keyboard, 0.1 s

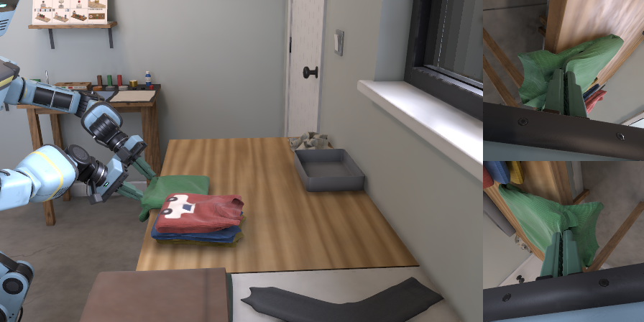R -296 562 1198, 67 63 40, -68 74 -3, 2. L -286 563 1344, 70 64 -32, 69 -73 4, 3. Base. Camera 602, 0 36 93, 100 0 0

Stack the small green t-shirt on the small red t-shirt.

R> z11 L> z10
